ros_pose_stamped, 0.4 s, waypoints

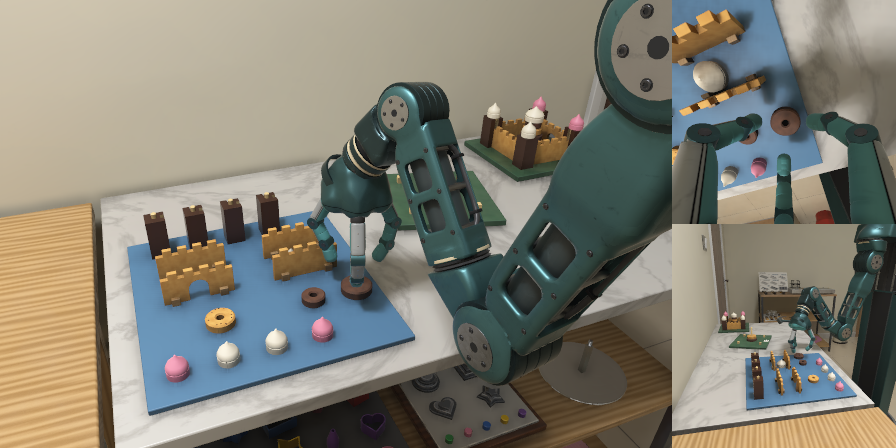R 435 -7 63, 0 -1 -100, -91 -41 0, 60, tips 0 -38 152, 33 19 152, -33 19 152. Base. Camera -66 398 514, 69 -51 -52, -60 -80 0
pose: {position: {x: 0.4351, y: -0.0068, z: 0.0626}, orientation: {x: 0.840, y: -0.542, z: 0.002, w: 0.003}}
gripper: {position: 0.0596}
thumb: {thumb_x: 0.0000, thumb_y: -0.0381, thumb_z: 0.1524}
index: {index_x: 0.0332, index_y: 0.0192, index_z: 0.1520}
middle: {middle_x: -0.0329, middle_y: 0.0190, middle_z: 0.1522}
base: {forward: 0.0000, left: 0.0000, turn_left: 0.000}

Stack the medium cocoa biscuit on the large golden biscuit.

pose: {position: {x: 0.4345, y: -0.0070, z: 0.0588}, orientation: {x: 0.841, y: -0.540, z: -0.001, w: 0.000}}
gripper: {position: 0.0597}
thumb: {thumb_x: 0.0000, thumb_y: -0.0379, thumb_z: 0.1523}
index: {index_x: 0.0330, index_y: 0.0197, index_z: 0.1519}
middle: {middle_x: -0.0331, middle_y: 0.0188, middle_z: 0.1522}
